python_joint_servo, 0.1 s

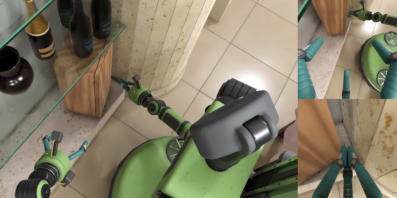R joints -11 -8 15 83 38 -2 111, 488 -289 97, 90 -21 -37, -6 -92 40, 3. L joints 36 64 -32 125 -80 65 4, 415 131 425, 17 -73 -67, -72 -55 42, 102. Torso joints 275. Camera 178 290 1386, 11 -41 -91, -84 -53 13
right.servo_j([-0.200, -0.148, 0.270, 1.455, 0.655, -0.042, 1.945])
right.gripper.move(0.003)
left.servo_j([0.637, 1.115, -0.557, 2.188, -1.400, 1.134, 0.070])
left.gripper.move(0.102)
torso.move(0.275)

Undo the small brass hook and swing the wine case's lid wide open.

right.servo_j([-0.171, -0.139, 0.270, 1.421, 0.657, -0.037, 1.944])
right.gripper.move(0.007)
